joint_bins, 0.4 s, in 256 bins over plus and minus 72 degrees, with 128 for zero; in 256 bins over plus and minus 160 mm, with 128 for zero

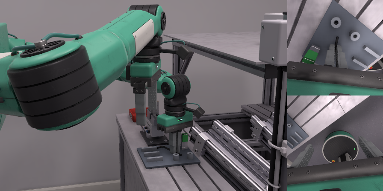R joints 103 60 -87 119 -78 99 -93, 488 -280 229, 1 0 -100, -46 -89 -1, 110. L joints 80 8 -89 73 80 -87 -3, 638 -43 20, 0 0 -100, -93 -37 0, 5. Torso joints 555. Base. Camera 289 -1053 473, 23 94 -25, 97 -24 -1

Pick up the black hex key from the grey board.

126 125 128 123 139 111 191 162 134 130 135 132 135 120 138 0 128 128 128 128
